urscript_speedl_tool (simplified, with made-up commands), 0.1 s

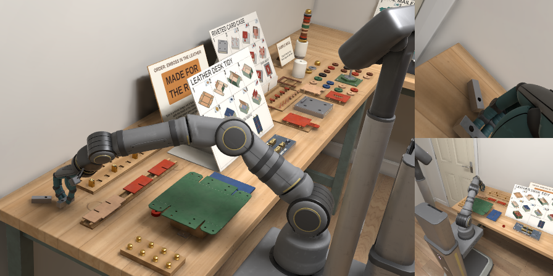R -266 858 1241, 0 100 0, -83 0 56, 9, tips 13 28 104, 17 49 105, 3 50 105. Base. Camera 887, 6 46 89, 99 -12 0

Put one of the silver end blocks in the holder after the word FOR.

speedl(in_tool([-0.045, -0.022, -0.175, 0.00, 0.00, 0.00]), a=5)
rq_move(255)
set_thumb([0.000, 0.000, 0.000])
set_index([0.000, 0.000, 0.000])
set_middle([0.000, 0.000, 0.000])
set_base([0.000, 0.000, 0.00])
